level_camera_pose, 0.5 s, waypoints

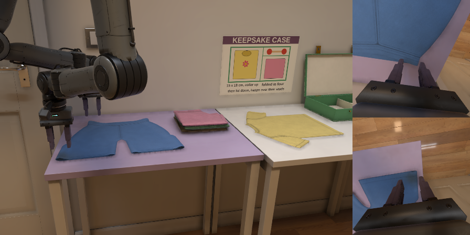R -379 400 853, 0 100 0, -97 0 -25, 41. L -356 392 1158, 0 100 0, -98 0 -22, 41. Base. Camera 455, 0 33 94, 100 -1 0
R405600463500600500403500475041 L411598539500600500402500478041 B500500500

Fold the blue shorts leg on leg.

R405601463500600499403500475035 L408601539500600500403500476035
